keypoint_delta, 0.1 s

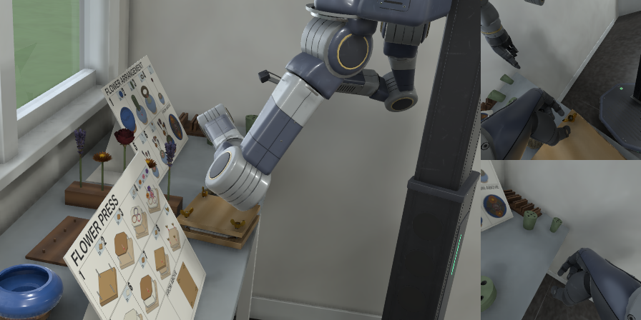R 165 590 1722, -15 99 1, 10 0 100, 12, tips 15 28 125, 15 66 125, 6 44 74, -10 40 66, -21 39 60. L 77 660 1434, 6 100 -4, -59 0 -80, 11, tips 15 -28 125, 16 -65 126, 6 -43 74, -10 -41 65, -22 -39 60. Base. Camera 730, 3 37 93, 100 -9 0

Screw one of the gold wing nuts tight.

R500500500500500505499500496t500500500i500500500m500500500r500500500l500500500 L500495500497501497503501504t500499500i500500500m500500500r500500500l500500500 B500500500
